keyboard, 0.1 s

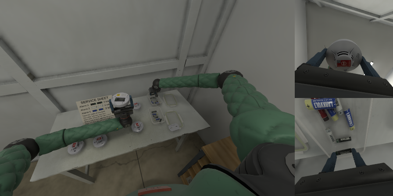R 60 696 825, -15 90 40, -94 0 -34, 48. L -147 380 397, 0 -100 0, -96 0 -29, 99. Base. Head -17 42. Camera 759, 0 68 74, 100 0 0

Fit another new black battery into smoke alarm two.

R> a6 r22 s11 x10 L> x10
